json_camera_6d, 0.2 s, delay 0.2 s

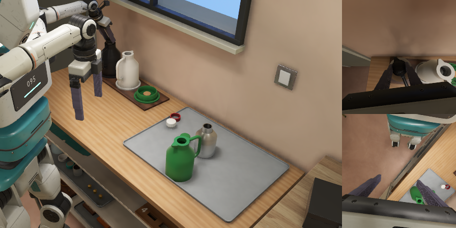R -259 -31 1185, -5 81 58, 25 -55 80, 128. L -342 -420 2083, 24 50 83, 80 37 -46, 44. Base. Camera 1107, 5 -81 -58
{"right": {"position": [-0.259, -0.031, 1.185], "rotation": [-0.966, -0.186, 0.178, 0.252, -0.550, 0.796], "gripper": 0.128}, "left": {"position": [-0.342, -0.420, 2.083], "rotation": [0.542, -0.779, 0.316, 0.805, 0.373, -0.461], "gripper": 0.044}, "base": [0.000, 0.000, 0.000]}

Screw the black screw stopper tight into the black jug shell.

{"right": {"position": [-0.259, -0.031, 1.186], "rotation": [-0.966, -0.187, 0.177, 0.252, -0.550, 0.796], "gripper": 0.128}, "left": {"position": [-0.342, -0.420, 2.084], "rotation": [0.864, -0.502, -0.042, 0.293, 0.568, -0.769], "gripper": 0.035}, "base": [0.000, 0.000, 0.000]}
